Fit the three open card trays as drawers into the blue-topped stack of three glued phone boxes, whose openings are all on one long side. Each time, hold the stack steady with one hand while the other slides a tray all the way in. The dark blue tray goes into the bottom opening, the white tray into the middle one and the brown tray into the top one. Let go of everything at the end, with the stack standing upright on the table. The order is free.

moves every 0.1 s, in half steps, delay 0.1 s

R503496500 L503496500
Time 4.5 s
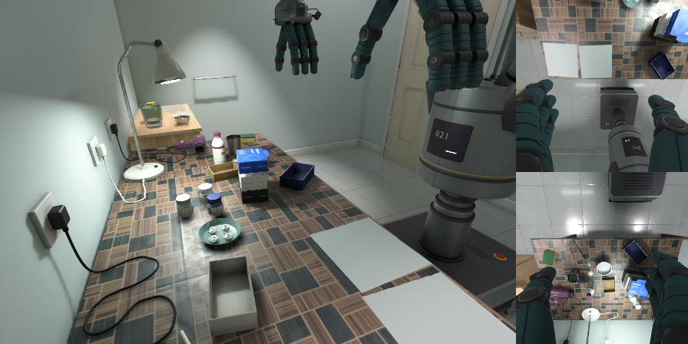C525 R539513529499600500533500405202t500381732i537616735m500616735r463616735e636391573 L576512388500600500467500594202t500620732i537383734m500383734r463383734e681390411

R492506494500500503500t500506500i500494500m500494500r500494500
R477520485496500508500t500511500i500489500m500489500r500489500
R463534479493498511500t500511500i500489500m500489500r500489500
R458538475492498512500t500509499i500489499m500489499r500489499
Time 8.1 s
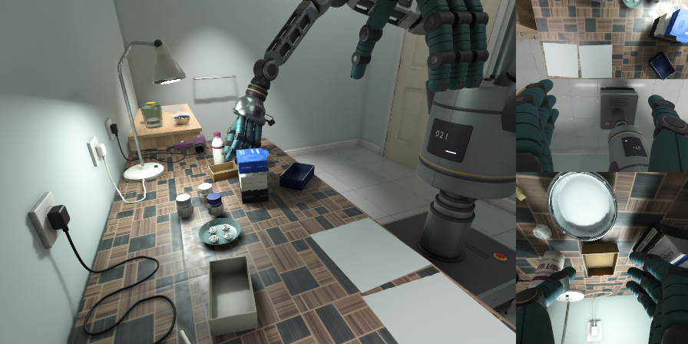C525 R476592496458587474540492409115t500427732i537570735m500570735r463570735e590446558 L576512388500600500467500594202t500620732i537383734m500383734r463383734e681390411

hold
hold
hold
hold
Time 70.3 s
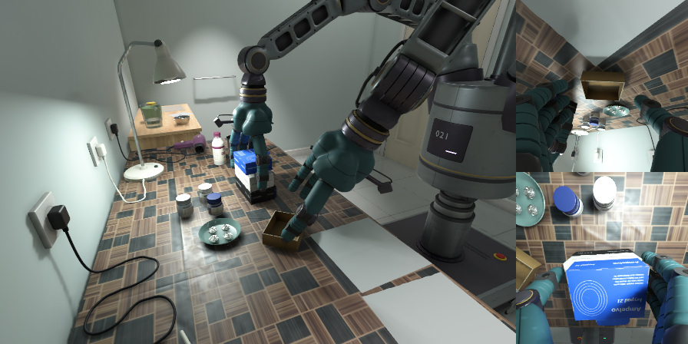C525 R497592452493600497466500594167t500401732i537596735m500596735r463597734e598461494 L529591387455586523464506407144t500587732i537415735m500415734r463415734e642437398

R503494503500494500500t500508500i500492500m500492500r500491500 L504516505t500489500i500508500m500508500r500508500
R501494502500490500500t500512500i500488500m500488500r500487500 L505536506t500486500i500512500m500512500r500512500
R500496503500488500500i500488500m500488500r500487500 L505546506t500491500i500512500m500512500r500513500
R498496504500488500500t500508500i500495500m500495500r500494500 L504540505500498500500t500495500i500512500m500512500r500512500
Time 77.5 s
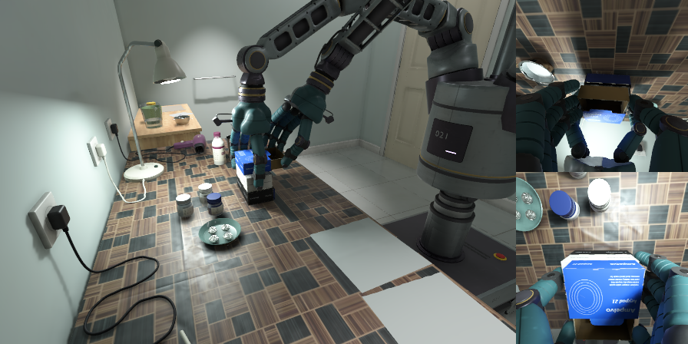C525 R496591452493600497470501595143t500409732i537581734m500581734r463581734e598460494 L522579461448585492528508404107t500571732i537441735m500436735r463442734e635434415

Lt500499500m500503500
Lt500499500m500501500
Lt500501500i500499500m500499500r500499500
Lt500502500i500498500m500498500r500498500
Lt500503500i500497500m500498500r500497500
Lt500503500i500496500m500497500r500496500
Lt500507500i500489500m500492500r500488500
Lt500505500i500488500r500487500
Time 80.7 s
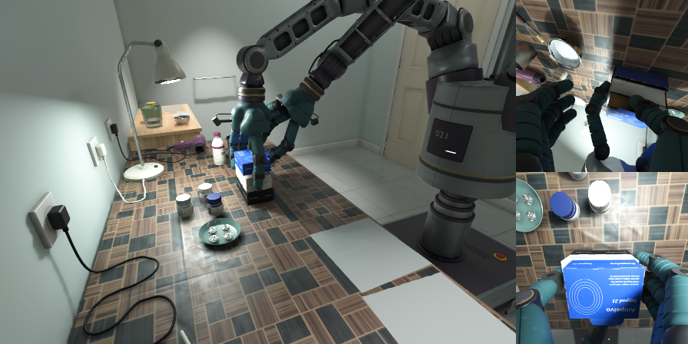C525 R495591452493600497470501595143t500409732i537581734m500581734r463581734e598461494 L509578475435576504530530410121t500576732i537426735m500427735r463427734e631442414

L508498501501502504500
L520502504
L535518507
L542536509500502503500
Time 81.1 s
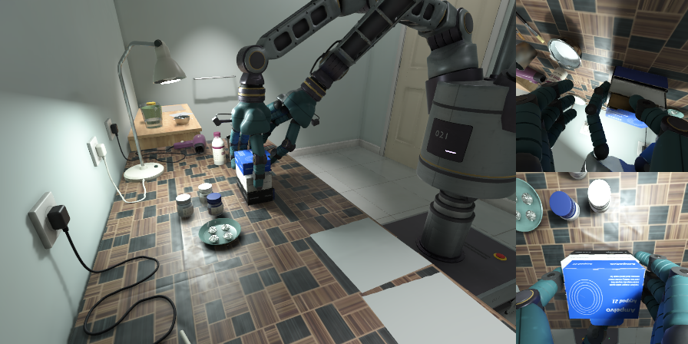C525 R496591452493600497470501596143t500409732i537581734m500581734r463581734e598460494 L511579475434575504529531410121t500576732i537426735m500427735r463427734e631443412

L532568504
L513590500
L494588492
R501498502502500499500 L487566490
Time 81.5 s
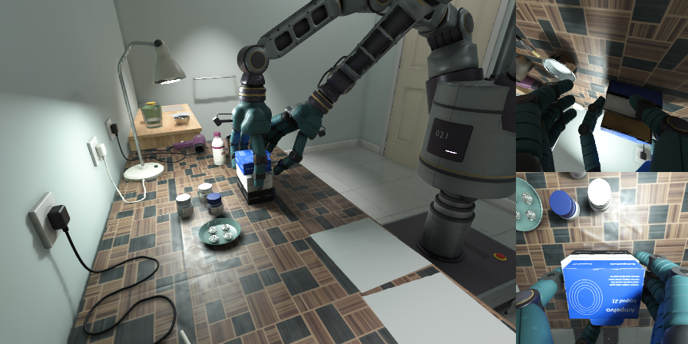C525 R496591452493600497470501596143t500409732i537581734m500581734r463581734e598460494 L516594476434575504529531409121t500576732i537426735m500427735r463427734e628457409

L481534490
L479510491
L481496493
L488496495
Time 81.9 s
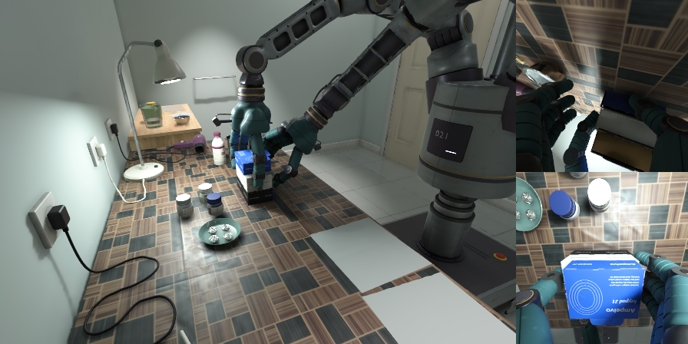C525 R496591452494600497470501595143t500409732i537581734m500581734r463581734e598461494 L511601474434575504529531409121t500576732i537426735m500427735r463427734e626462410

L489496496
L490496498
L493496498
R506496500
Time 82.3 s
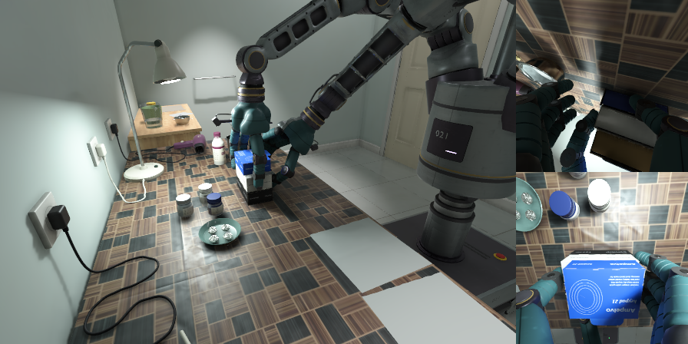C525 R496591452493600497470501595143t500409732i537581734m500581734r463581734e598461494 L509601473434575504529531409121t500576732i537426735m500427735r463427734e626462411

hold
hold
Rt500507501i500496501m500496501r500496501 L506496500
Rt500502500i500499500m500499500r500499500 L515494503
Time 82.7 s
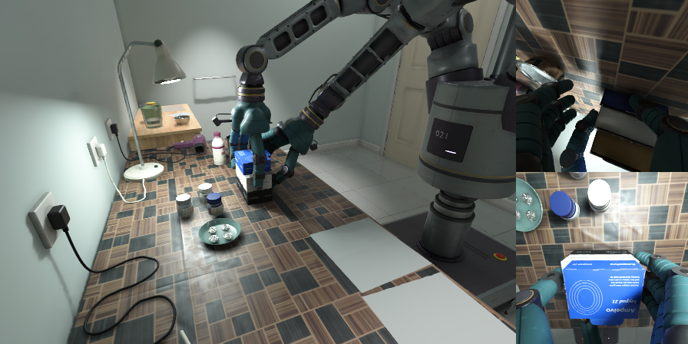C525 R496591452493600497470501595143t500409732i537581734m500581734r463581734e598461494 L509601473434575504530531410121t500576732i537426735m500427735r463427734e626462411

Rt500499500i500501500m500501500r500501500 L531488505
Ri500501500m500501500r500501500 L548478507500502500500
Rt500498500i500502500m500502500r500502500 L564468498495504497500
R503492500t500497500i500503500m500502500r500502500 L572460483487508490500
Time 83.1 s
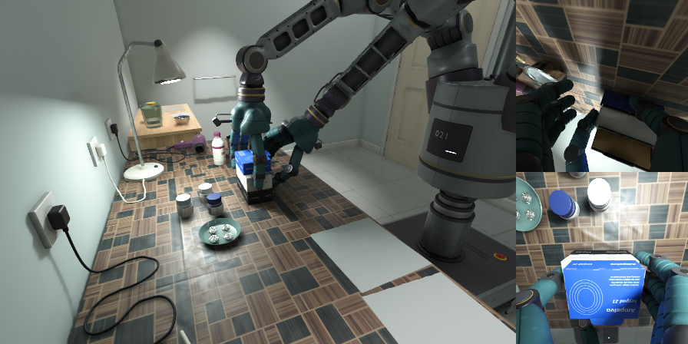C525 R496591452494600497470501596147t500408732i537583734m500583734r463583734e598461494 L516599474434575504528531409121t500576732i537426735m500427735r463427734e628457407

R503472500t500495500i500507500m500507500r500507500 L575454471481512484500
R501446502t500492500i500511500m500512500r500512500 L577450461478512480500
R501416502t500495500m500510500r500510500 L577448458476512478500
R501402504t500498500 L574450458475512479500
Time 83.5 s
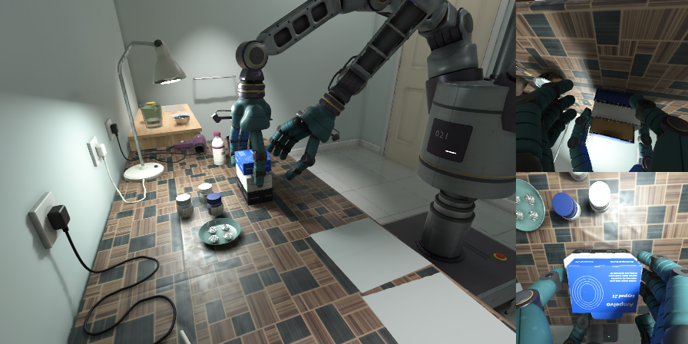C525 R496584452493600497470500596161t500402732i537591735m500592735r463592735e600455494 L532590468441581500522516404121t500576732i537426735m500427735r463427734e635437410

R499398511 L561458464478508480500
R497402521t500501500 L548468473483506483500
R492406533 L528482487
R490410540
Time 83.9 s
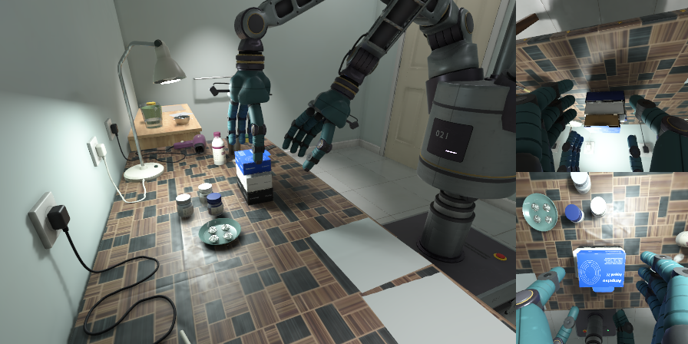C525 R495564455493600497470500596164t500403732i537594735m500594735r463595735e602444498 L544583461449586493516501401121t500576732i537426735m500427735r463427734e641424415

R491424536 L502498499497498497500
R495444528
R500468516
hold
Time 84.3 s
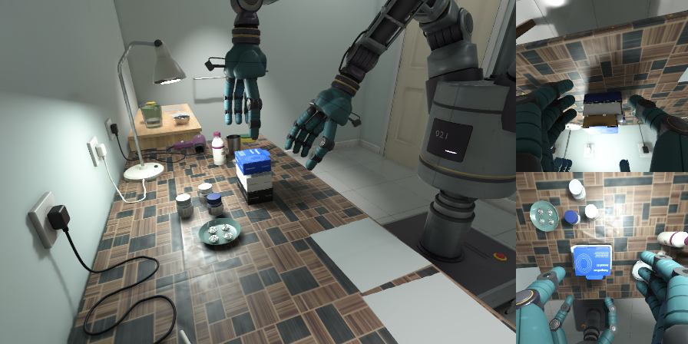C525 R493550462493600497470501595164t500402732i537594735m500595735r463595734e603439502 L544583460451587492516500401121t500576732i537426735m500427735r463427734e640424416

hold
hold
L503496500
hold
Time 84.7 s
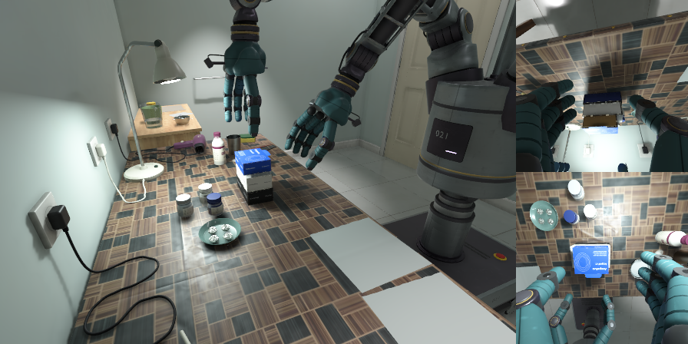C525 R493550462493600498470500596164t500402732i537594735m500595735r463595734e603439502 L544583460451587492516500401121t500576732i537426735m500427735r463427734e640424416

hold
hold
hold
hold
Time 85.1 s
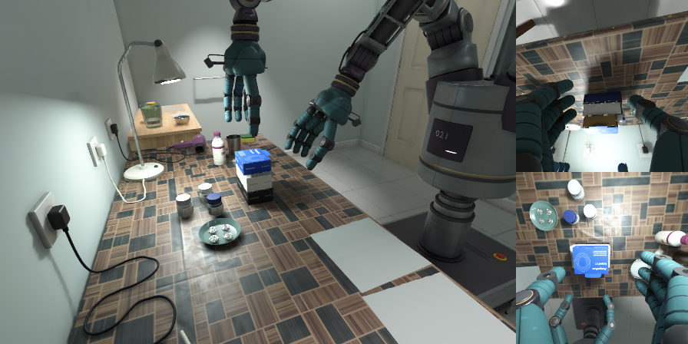C525 R493550462493600498470500596164t500402732i537594735m500595735r463595734e603439502 L544582461451587492516500401121t500576732i537426735m500427735r463427734e640424416

hold
hold
hold
hold
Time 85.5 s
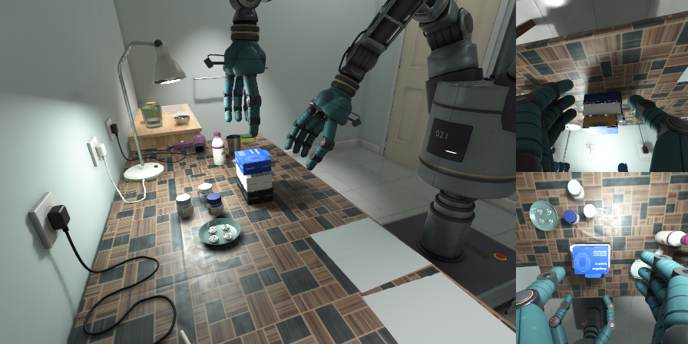C525 R493550462493600498470500596164t500402732i537594735m500595735r463595734e602439502 L544582461451587492516500401121t500576732i537426735m500427735r463427734e640424416

done
